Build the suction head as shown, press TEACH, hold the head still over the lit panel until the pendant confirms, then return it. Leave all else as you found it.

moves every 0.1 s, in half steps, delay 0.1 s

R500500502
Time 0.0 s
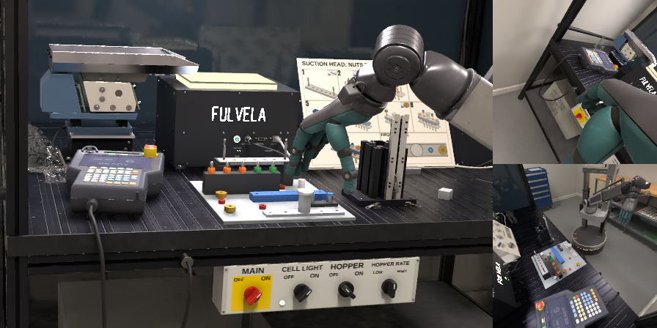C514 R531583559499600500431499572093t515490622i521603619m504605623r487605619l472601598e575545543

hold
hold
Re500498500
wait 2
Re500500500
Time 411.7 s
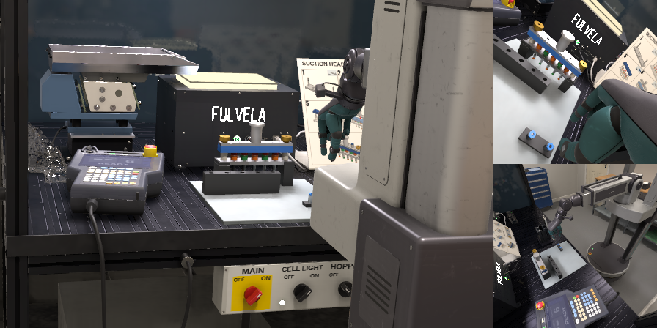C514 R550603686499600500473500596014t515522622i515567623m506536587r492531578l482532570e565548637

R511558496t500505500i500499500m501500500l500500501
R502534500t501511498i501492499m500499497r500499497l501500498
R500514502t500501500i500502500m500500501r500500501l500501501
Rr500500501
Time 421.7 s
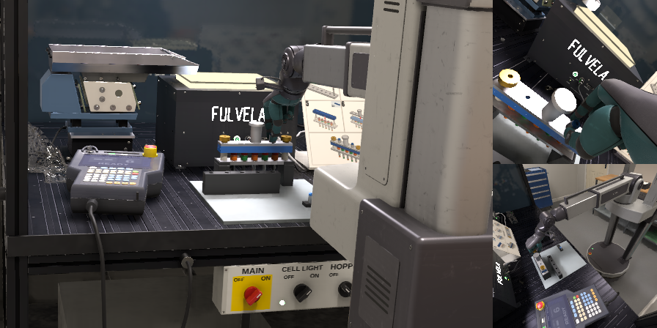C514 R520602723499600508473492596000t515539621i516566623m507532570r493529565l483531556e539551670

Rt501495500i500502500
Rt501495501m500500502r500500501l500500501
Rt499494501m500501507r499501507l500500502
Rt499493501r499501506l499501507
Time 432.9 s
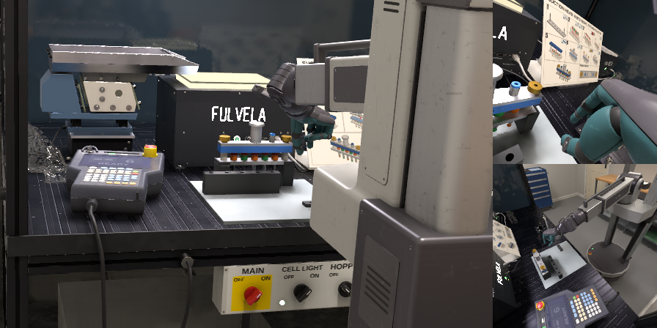C514 R538603704499594535567475570007t515529622i515566623m506536587r491531578l482532570e533559643

R531522496513532515500
R531524496511534514500
R531524496511534514500
R531522496513532515500
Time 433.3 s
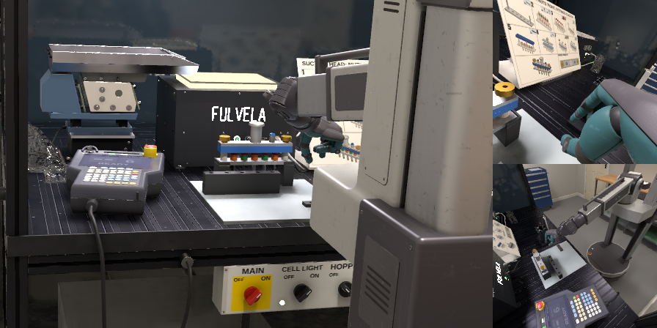C514 R545608703498590544584478550007t515529622i515566623m506536587r491531578l482532570e535564642

R531522496513532515500
R529522496511532514500
R529522496511532514500
R529522496513532515500
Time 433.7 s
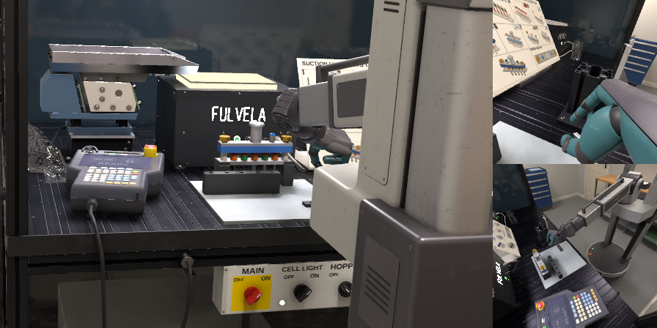C514 R551612702499585553595484526007t515529622i515566623m506536587r491531578l482532570e536569643

R529522497513532515500
R529522497511532514500
R527520497510530512500
R523516498508524510500
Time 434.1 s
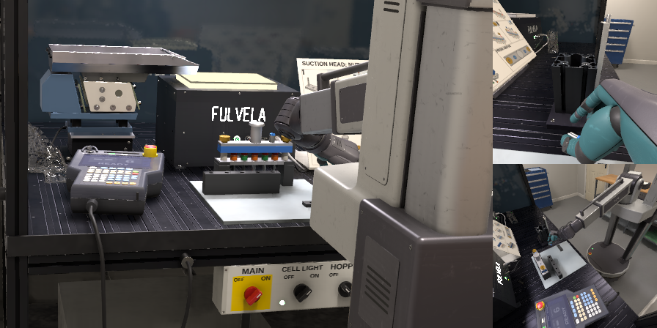C514 R558616701503579561600494502007t515529622i515566623m506536587r491531578l482532570e537573646

R515512499507516507500
R508506500503508505500
R502502500
hold
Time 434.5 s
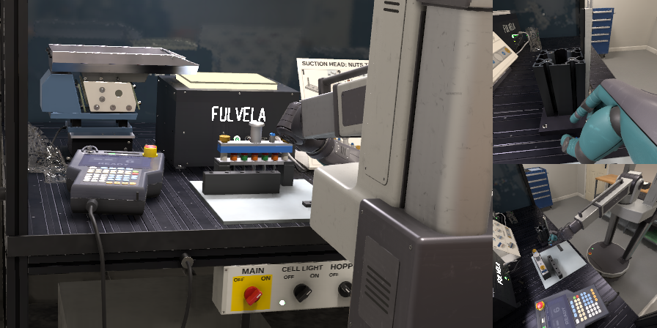C514 R561619701507576564599500489007t515529622i515566623m506536587r491531578l482532570e538575647

hold
R501508496
R500516492
R499520485
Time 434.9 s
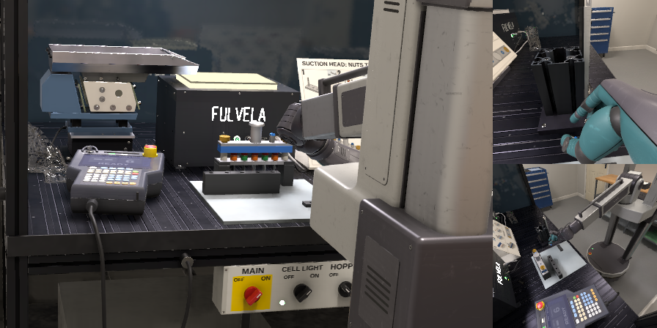C514 R561620700507576564599500489007t515529622i515566623m506536587r491531578l482532570e538576647

R497522485
R498520487
R500514492
R501506496
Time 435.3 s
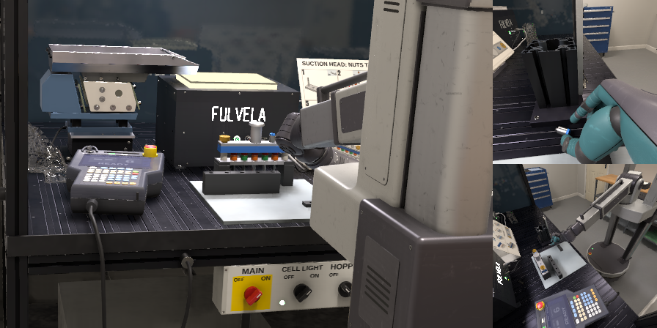C514 R560624697507576564599500490007t515529622i515566623m506536587r491531578l482532570e538579644

hold
hold
R501504504t500502500i500498500
R503508507t500504499i500496499
R504512509t501508498i501492499m500499497r500499497l501500498
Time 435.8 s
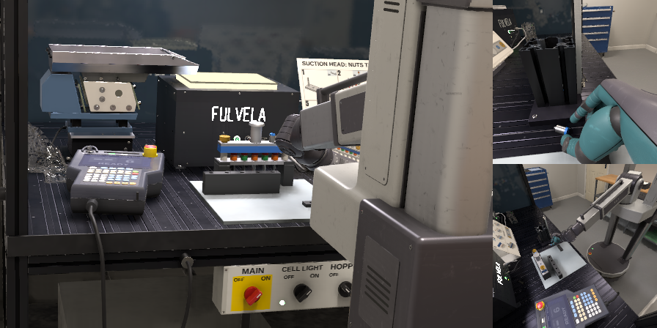C514 R560625697507577564599500489006t515529622i515565623m506536587r491531578l482532570e538580644

R504514509498498500500t500501500i500501500m499500500r500500499l501501500
R504512509t500503499i500498500m500500499r500500499l501500500
R503508507500498500500t500497501i500503500m500500502r500500501l500501502
Rt500498501
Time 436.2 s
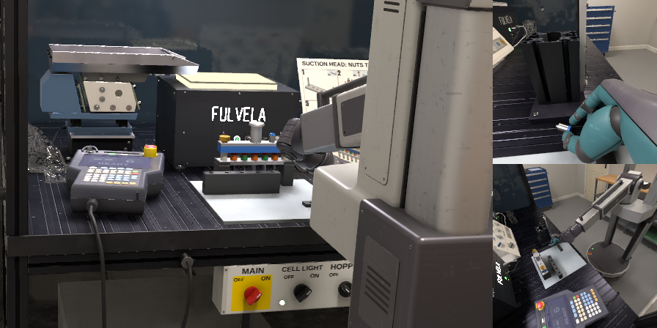C514 R561627699506577564600500490000t515534621i516562622m506536586r491531577l482532569e538582645

Rm500500501
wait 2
R502502502
R499506504
R499508506
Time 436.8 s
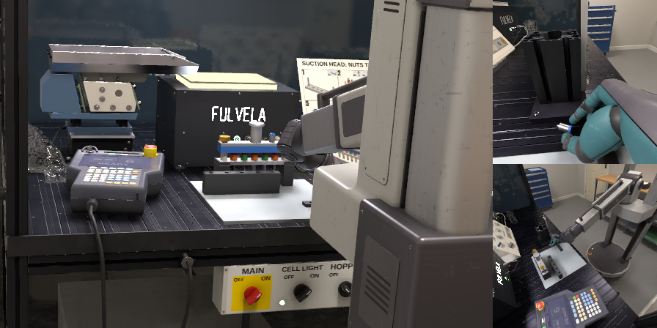C514 R561628699506577564600500491002t515532622i516563622m506536587r491531578l482533571e539583645

R500508508
R503506507
R501504506
R501504504
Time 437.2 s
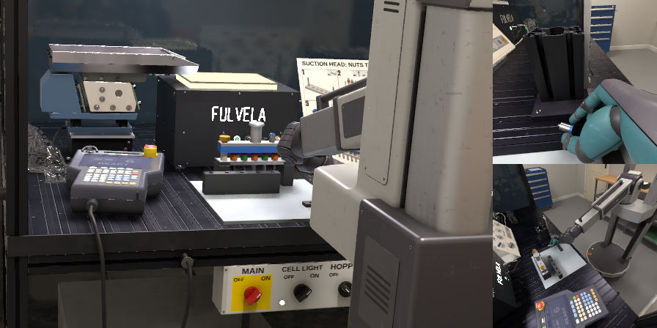C514 R561629700506577564600500491002t515532622i516563622m506536587r491531578l482533571e538584647

R501504504
R502500502
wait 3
Rt499500500
hold
hold
R502502502501500506500
